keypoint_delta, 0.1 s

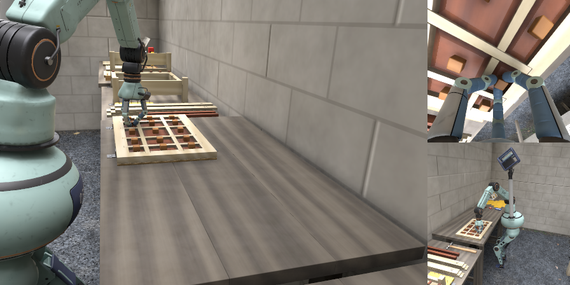R -284 355 1257, -5 100 -3, -96 -5 -28, 14, tips 0 -12 144, 16 7 145, -15 7 144. Base. Camera 388, 1 32 95, 100 -4 0

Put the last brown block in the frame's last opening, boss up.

R500501500506499502494499498t500498500i502502500m498502500 B500500500
